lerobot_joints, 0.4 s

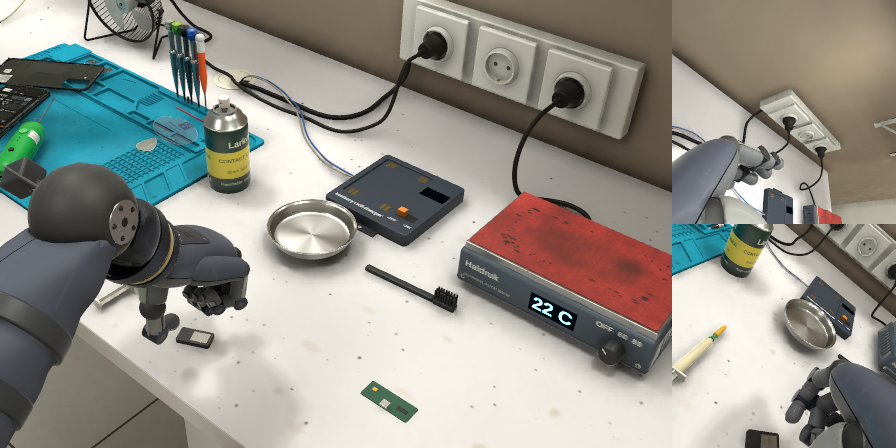R joints 47 30 -58 111 -131 72 -163, 485 -17 35, -4 3 -100, 66 75 0, 15, tips 17 26 107, 17 68 108, 6 43 74, -10 40 66, -21 39 60. L joints -41 48 51 131 81 -34 96, 441 392 240, 67 -75 2, -69 -60 41, 96, tips 15 12 123, 21 -106 124, 4 -106 125, -13 -107 122, -28 -104 102. Torso joints 585. Camera 564 -576 568, 8 79 -61, 100 -9 2
{"right_j1.pos": 47.2, "right_j2.pos": 29.8, "right_j3.pos": -57.6, "right_j4.pos": 110.8, "right_j5.pos": -130.6, "right_j6.pos": 71.9, "right_j7.pos": -162.6, "right_grip.pos": 16, "right_thumb_x.pos": 16.9, "right_thumb_y.pos": 25.8, "right_thumb_z.pos": 106.7, "right_index_x.pos": 17.0, "right_index_y.pos": 68.5, "right_index_z.pos": 108.0, "right_middle_x.pos": 6.1, "right_middle_y.pos": 43.5, "right_middle_z.pos": 74.2, "right_ring_x.pos": -9.7, "right_ring_y.pos": 40.1, "right_ring_z.pos": 66.2, "right_little_x.pos": -21.2, "right_little_y.pos": 39.3, "right_little_z.pos": 60.1, "left_j1.pos": -41.2, "left_j2.pos": 47.6, "left_j3.pos": 50.6, "left_j4.pos": 130.7, "left_j5.pos": 81.4, "left_j6.pos": -34.4, "left_j7.pos": 95.7, "left_grip.pos": 100, "left_thumb_x.pos": 15.0, "left_thumb_y.pos": 12.0, "left_thumb_z.pos": 123.1, "left_index_x.pos": 21.1, "left_index_y.pos": -105.6, "left_index_z.pos": 124.2, "left_middle_x.pos": 3.9, "left_middle_y.pos": -106.2, "left_middle_z.pos": 125.3, "left_ring_x.pos": -12.6, "left_ring_y.pos": -106.9, "left_ring_z.pos": 121.5, "left_little_x.pos": -28.2, "left_little_y.pos": -104.4, "left_little_z.pos": 102.2, "t1.pos": 585.3}

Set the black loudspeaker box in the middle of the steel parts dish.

{"right_j1.pos": 46.9, "right_j2.pos": 29.3, "right_j3.pos": -62.2, "right_j4.pos": 107.6, "right_j5.pos": -133.1, "right_j6.pos": 66.8, "right_j7.pos": -161.3, "right_grip.pos": 16, "right_thumb_x.pos": 16.9, "right_thumb_y.pos": 25.8, "right_thumb_z.pos": 106.9, "right_index_x.pos": 16.6, "right_index_y.pos": 68.5, "right_index_z.pos": 108.0, "right_middle_x.pos": 6.0, "right_middle_y.pos": 43.4, "right_middle_z.pos": 73.5, "right_ring_x.pos": -9.7, "right_ring_y.pos": 40.1, "right_ring_z.pos": 66.2, "right_little_x.pos": -21.5, "right_little_y.pos": 39.4, "right_little_z.pos": 59.7, "left_j1.pos": -41.2, "left_j2.pos": 47.5, "left_j3.pos": 50.6, "left_j4.pos": 130.7, "left_j5.pos": 81.5, "left_j6.pos": -34.3, "left_j7.pos": 95.6, "left_grip.pos": 100, "left_thumb_x.pos": 15.0, "left_thumb_y.pos": 12.0, "left_thumb_z.pos": 123.1, "left_index_x.pos": 21.1, "left_index_y.pos": -105.6, "left_index_z.pos": 124.2, "left_middle_x.pos": 3.9, "left_middle_y.pos": -106.2, "left_middle_z.pos": 125.3, "left_ring_x.pos": -12.6, "left_ring_y.pos": -106.9, "left_ring_z.pos": 121.5, "left_little_x.pos": -28.1, "left_little_y.pos": -104.4, "left_little_z.pos": 102.2, "t1.pos": 585.6}
